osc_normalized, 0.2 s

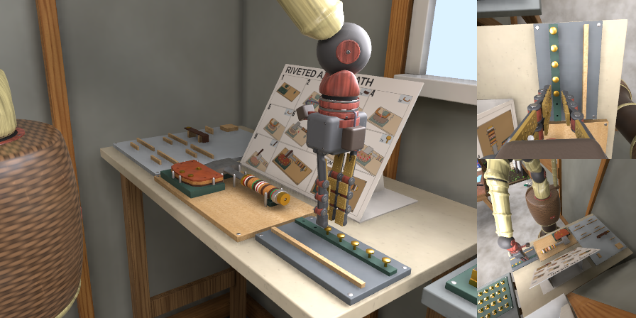R 511 -424 48, -1 0 -100, -100 6 1, 20. Base. Camera -28 -859 371, 58 75 -32, 79 -61 0

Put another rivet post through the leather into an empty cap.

[-0.004, 0.003, 0.000, 0.000, 0.000, 0.000, 0.70, 0.000, 0.000, 0.000]
